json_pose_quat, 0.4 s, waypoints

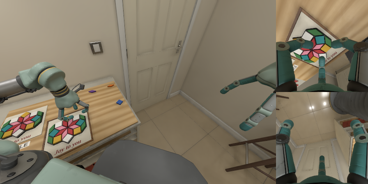R 361 -255 298, 0 0 -100, 0 100 0, 142, tips 0 -82 147, 71 41 147, -71 41 147. L 293 416 103, 0 0 -100, 38 -92 0, 47, tips 0 32 133, 27 -16 132, -27 -16 133. Base. Camera 104 24 524, 71 20 -68, 27 -96 0
{"right": {"position": [0.361, -0.255, 0.298], "rotation": [0.001, -0.001, -1.000, 0.000], "gripper": 0.142, "thumb": [0.000, -0.082, 0.147], "index": [0.071, 0.041, 0.147], "middle": [-0.071, 0.041, 0.147]}, "left": {"position": [0.293, 0.416, 0.103], "rotation": [0.000, 0.981, 0.195, 0.000], "gripper": 0.047, "thumb": [0.000, 0.032, 0.133], "index": [0.027, -0.016, 0.132], "middle": [-0.027, -0.016, 0.133]}, "base": [0.000, 0.000, 0.000]}

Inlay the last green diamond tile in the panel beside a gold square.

{"left": {"position": [0.310, 0.426, 0.144], "gripper": 0.048, "thumb": [0.000, 0.033, 0.133]}}
